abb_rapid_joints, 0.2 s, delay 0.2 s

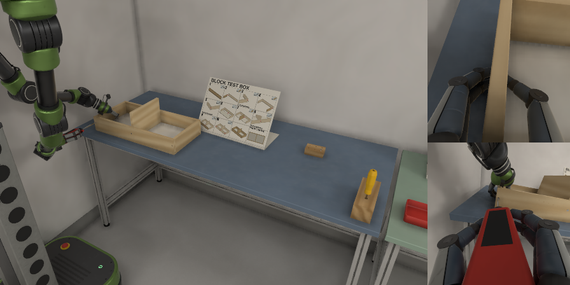R joints -72 13 39 -123 -39 -142, 415 199 51, 100 0 -6, 2 -96 26, 35, tips 0 -26 144, 12 26 146, -12 26 146. L joints 5 19 53 57 -51 42, 701 203 27, 66 5 -75, 4 -100 -3, 8, tips 0 12 144, 12 -13 146, -12 -14 146. Torso joints 697. Base. Camera -564 -1233 905, 74 44 -50, 51 -86 -1
T_ROB_R: MoveAbsJ [-72.1,13.2,38.6,-123.3,-38.8,-142.0], vmax, fine, tool0;
T_ROB_R: g_MoveTo 34.8;
T_ROB_R: Set_thumb [0.0,-26.0,143.6];
T_ROB_R: Set_index [11.5,25.6,145.5];
T_ROB_R: Set_middle [-11.5,26.1,146.1];
T_ROB_L: MoveAbsJ [5.0,19.1,53.1,57.2,-50.6,41.7], vmax, fine, tool0;
T_ROB_L: g_MoveTo 8.0;
T_ROB_L: Set_thumb [0.0,11.5,144.4];
T_ROB_L: Set_index [11.5,-13.5,146.0];
T_ROB_L: Set_middle [-11.5,-13.6,146.0];
Set_torso [697.4];
Set_base [0.0,0.0,0.0];

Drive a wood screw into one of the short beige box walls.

T_ROB_R: MoveAbsJ [-70.7,13.5,38.8,-124.7,-37.8,-140.9], vmax, fine, tool0;
T_ROB_R: g_MoveTo 19.9;
T_ROB_R: Set_thumb [0.0,13.9,122.6];
T_ROB_R: Set_index [11.5,-7.5,132.5];
T_ROB_R: Set_middle [-11.5,-7.6,132.7];
T_ROB_L: MoveAbsJ [5.0,17.5,53.0,58.9,-49.1,39.0], vmax, fine, tool0;
T_ROB_L: g_MoveTo 0.0;
T_ROB_L: Set_thumb [0.0,-25.4,118.4];
T_ROB_L: Set_index [11.5,17.8,128.5];
T_ROB_L: Set_middle [-11.5,17.7,128.4];
Set_base [0.0,0.1,0.0];
